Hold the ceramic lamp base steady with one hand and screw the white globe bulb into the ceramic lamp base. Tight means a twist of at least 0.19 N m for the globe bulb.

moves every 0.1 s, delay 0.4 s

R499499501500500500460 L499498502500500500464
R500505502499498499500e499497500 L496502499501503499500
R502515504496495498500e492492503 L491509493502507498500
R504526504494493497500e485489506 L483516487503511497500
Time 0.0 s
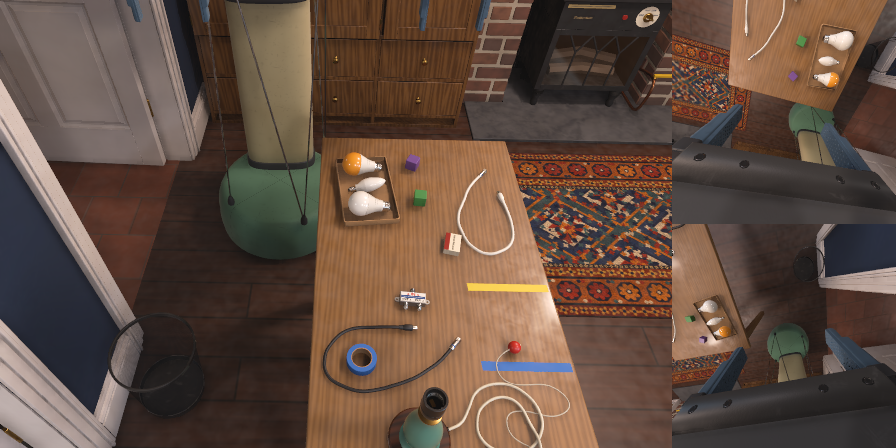C550 R429617470500600500400500499110e318612503 L564639503500600500400500499110e645591600

R506535504492491496500e485492508 L478520482505515495500
R507540503491489495500e487506511 L475523479506517494500e473555448
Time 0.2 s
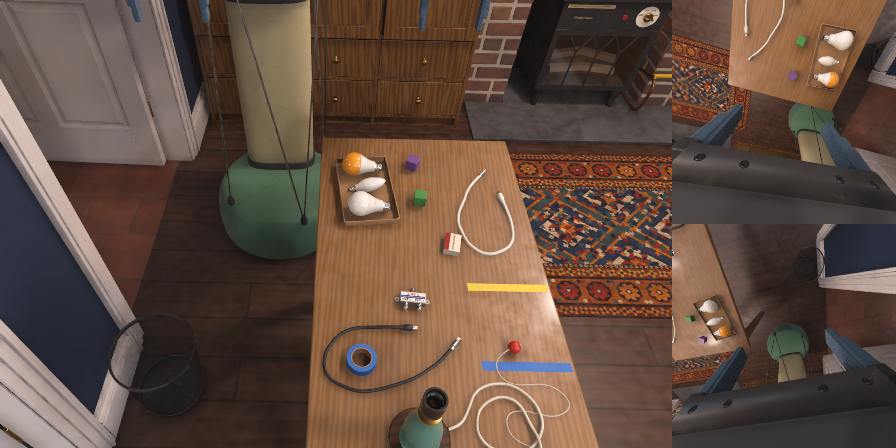C550 R429618470500600500400500498106e317611503 L564639503500600501400500501099e644594599

R508541502491488494500 L474523478506518494500e478531449
R510541502492488494500 L475523479505518494500e481515452
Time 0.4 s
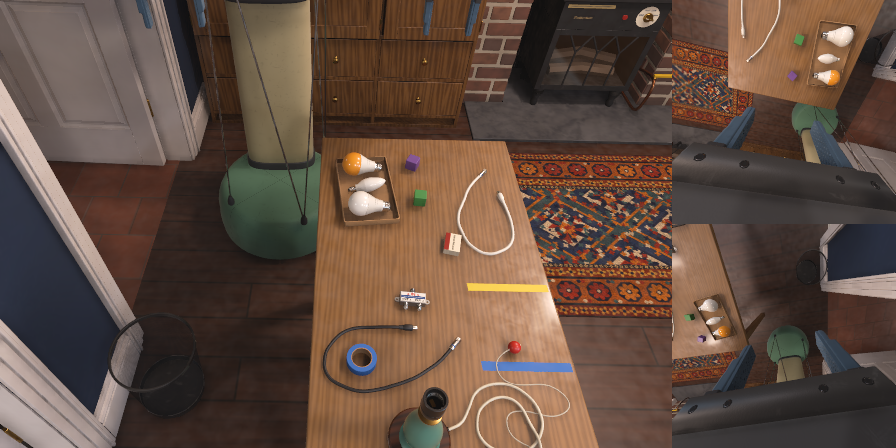C550 R430622471501600496400501494074e315610504 L562642501502600502400502506074e643600596

R510540501491488495500 L476523480505517495500e482508454
R511541501491489495500 L476524480506517495500e482504453
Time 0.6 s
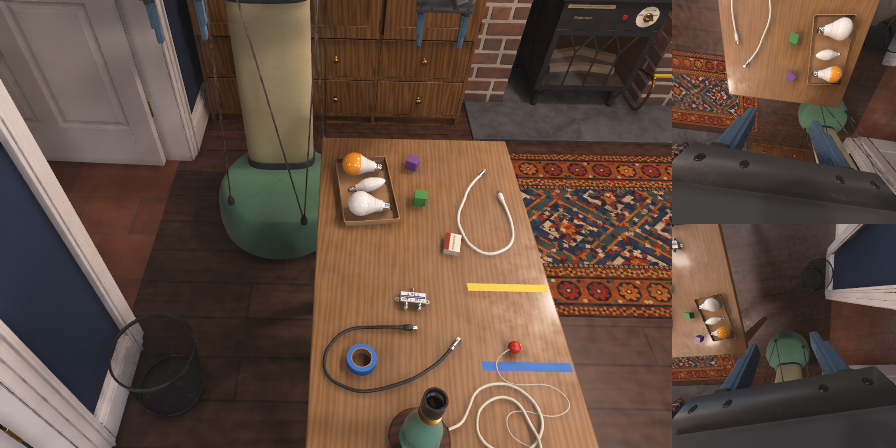C550 R431630471504599491401503487070e312608505 L557646497506600506402504518074e638614588

R512541499491489495500 L477525479506518495500e481501453
R513541497491489495500 L476525479505518495500e480498454
